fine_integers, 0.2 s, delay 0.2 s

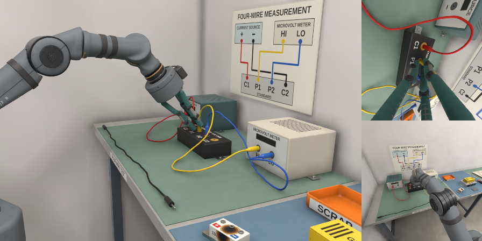R 700 -144 73, 53 -34 -78, 81 48 34, 14. Base. Camera -175 -633 333, 82 51 -24, 53 -85 0
69986,-14361,7263,13294,20677,6,1433,0,0,0

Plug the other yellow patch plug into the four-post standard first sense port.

69960,-14217,5447,13566,21024,-32,19,-3,-4,-2
